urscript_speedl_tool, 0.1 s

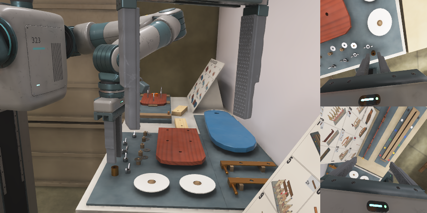R 38 77 290, 0 100 0, -94 0 -33, 128. L -119 302 654, 0 100 0, -20 0 -98, 30. Base. Camera 360, 0 24 97, 100 -2 0

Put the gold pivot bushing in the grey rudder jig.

speedl(in_tool([0.000, 0.000, 0.000, 0.00, 0.00, 0.00]), a=5) # right
rq_move(0) # right
speedl(in_tool([-0.006, -0.004, 0.000, 0.00, 0.00, 0.00]), a=5) # left
rq_move(196) # left
set_base([0.000, 0.000, 0.00])
